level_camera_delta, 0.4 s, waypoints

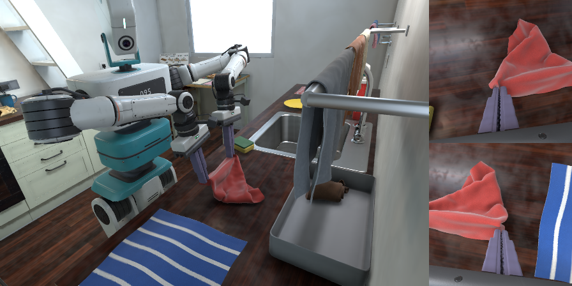R -62 445 662, 18 98 3, -50 11 -86, 2. L 32 445 814, 4 98 -19, -53 -14 -84, 2. Base. Camera 1444, -3 44 90, 100 6 0

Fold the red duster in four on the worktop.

R519435493493505486498 L519439494492500487498 B500500500
